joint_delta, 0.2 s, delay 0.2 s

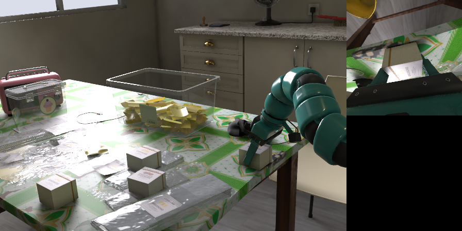R joints 11 5 -31 33 -58 -35 -44, 601 -220 775, 40 0 -92, 0 100 0, 72. Torso joints 622. Camera 63 716 1266, 64 -70 -32, -75 -66 -6

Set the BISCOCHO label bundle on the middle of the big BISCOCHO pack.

R457521505512443478488490 T499
